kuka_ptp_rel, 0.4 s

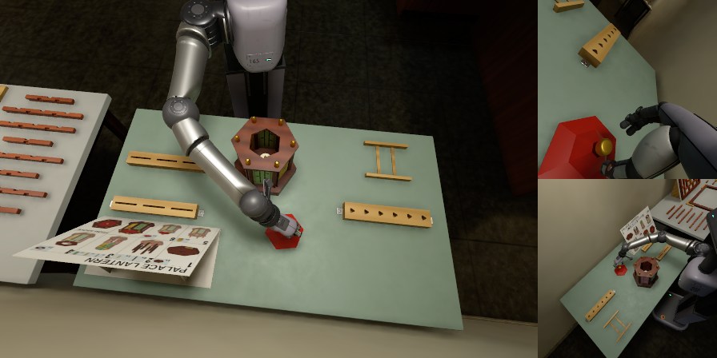R joints 83 22 81 59 -74 -43 -27, 625 2 98, 0 0 -100, 56 83 0, 45, tips 12 10 105, 20 68 106, 6 68 105, -9 34 55. Torso joints 762. Base. Camera 747 -78 865, -35 6 -93, 15 99 1

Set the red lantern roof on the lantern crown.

PTP_REL {A1 -2.53, A2 -1.47, A3 -0.49, A4 -2.60, A5 0.55, A6 1.98, A7 -2.12}
GRIP(27.9)
SET_thumb({thumb_x 0.0, thumb_y 6.1, thumb_z 0.1})
SET_index({index_x 0.0, index_y -7.8, index_z 0.0})
SET_middle({middle_x 0.0, middle_y -5.6, middle_z 1.0})
